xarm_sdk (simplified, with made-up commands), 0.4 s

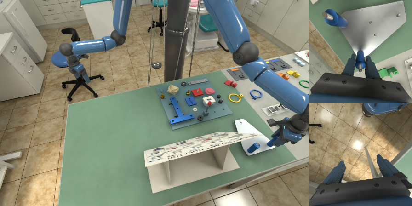R 492 -397 66, 0 0 -100, 0 100 0, 94. L 325 760 72, 0 0 -100, -99 -16 0, 30. Base. Camera 870 462 761, -51 -36 -79, -53 85 -4
right.set_servo_cartesian([491.8, -396.7, 66.3, 180.0, 0.0, -180.0])
right.set_gripper_position(850)
left.set_servo_cartesian([324.8, 759.8, 72.1, -179.9, -0.2, -80.6])
left.set_gripper_position(273)
base.move(0.0, 0.0, 0.0)

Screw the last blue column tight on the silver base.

right.set_servo_cartesian([491.9, -396.6, 66.3, 180.0, 0.0, -180.0])
left.set_servo_cartesian([325.0, 759.7, 73.3, -180.0, -0.2, -26.3])
base.move(0.1, -0.1, 0.0)
